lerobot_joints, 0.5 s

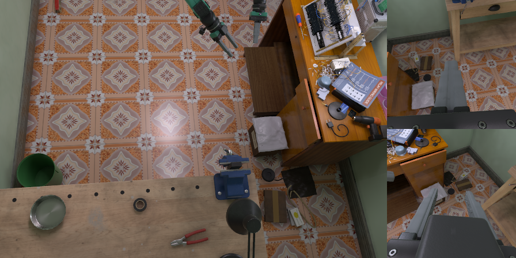R joints -26 8 87 31 -50 -41, 386 100 1168, 44 66 -60, 83 -55 0, 48. L joints 33 -27 103 51 -40 -67, 293 244 1111, 82 -7 -58, -9 -100 0, 0. Torso joints 629. Base. Camera 1221 -300 2393, -34 13 -93, 9 99 11
{"right_j1.pos": -26.4, "right_j2.pos": 7.7, "right_j3.pos": 86.9, "right_j4.pos": 31.3, "right_j5.pos": -50.3, "right_j6.pos": -40.7, "right_grip.pos": 60, "left_j1.pos": 32.7, "left_j2.pos": -26.9, "left_j3.pos": 103.2, "left_j4.pos": 51.0, "left_j5.pos": -40.1, "left_j6.pos": -67.4, "left_grip.pos": 0, "t1.pos": 628.7, "forward.pos": 0.0, "left.pos": 0.0, "turn_left.pos": 0.0}

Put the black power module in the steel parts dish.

{"right_j1.pos": -26.3, "right_j2.pos": 7.8, "right_j3.pos": 86.8, "right_j4.pos": 31.3, "right_j5.pos": -50.3, "right_j6.pos": -40.8, "right_grip.pos": 60, "left_j1.pos": 32.6, "left_j2.pos": -26.9, "left_j3.pos": 103.1, "left_j4.pos": 50.9, "left_j5.pos": -40.0, "left_j6.pos": -67.2, "left_grip.pos": 0, "t1.pos": 628.7, "forward.pos": 29.8, "left.pos": -25.4, "turn_left.pos": 1.8}
